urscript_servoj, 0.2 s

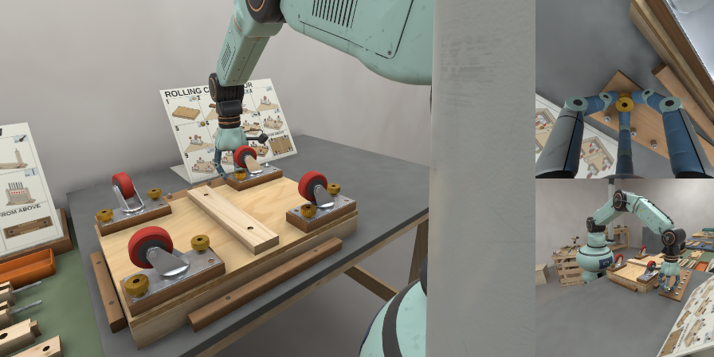R joints 8 57 60 1 55 -114, 629 -92 28, 0 0 -100, -26 97 0, 22, tips 0 -19 146, 16 10 146, -17 9 146. Torso joints 277. Base. Camera -81 286 352, 76 -53 -39, -59 -81 -5
servoj([0.1410, 1.0008, 1.0458, 0.0259, 0.9603, -1.9841])
rq_move(215)
set_thumb([0.000, -0.019, 0.146])
set_index([0.016, 0.010, 0.146])
set_middle([-0.017, 0.009, 0.146])
set_torso([0.277])
set_base([0.000, 0.000, 0.0000])

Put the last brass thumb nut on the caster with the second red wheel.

servoj([0.1412, 0.9924, 1.0491, 0.0258, 0.9651, -1.9840])
rq_move(241)
set_thumb([0.000, -0.011, 0.143])
set_index([0.007, 0.004, 0.141])
set_middle([-0.007, 0.004, 0.141])
